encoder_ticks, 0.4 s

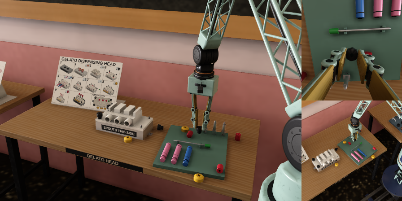R joints 53 40 119 -3 21 -135, 421 -532 112, -2 -1 -100, 100 -9 -2, 28. Torso joints 229. Base. Camera 206 712 765, 32 -86 -40, -93 -36 2
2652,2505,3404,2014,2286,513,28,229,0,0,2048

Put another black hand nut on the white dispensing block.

2565,2514,3321,2044,2358,410,22,229,0,0,2048
